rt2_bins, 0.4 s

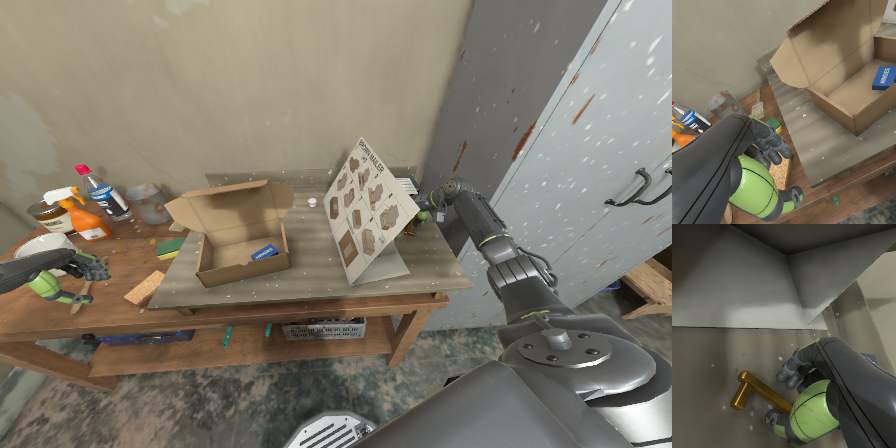R 543 -533 102, 10 -16 -98, 84 54 0, 33, tips 15 23 124, 21 71 125, 4 70 125, -13 71 122, -27 74 109. L 529 320 253, 2 -19 -98, -94 34 -8, 34, tips 15 -22 124, 21 -71 126, 4 -71 125, -13 -72 121, -28 -74 110. Base. Head -24 43. Camera 99 -34 661, 67 -30 -68, -41 -91 0

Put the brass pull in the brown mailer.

0 128 128 128 128 128 128 191 128 131 128 128 125 128 128 124 128 128 124 128 128 124 128 128 128 128 128 128 128 166 128 128 128 128 128 128 128 128 128 128 128 128 128 128 128 128 128 128 128 128
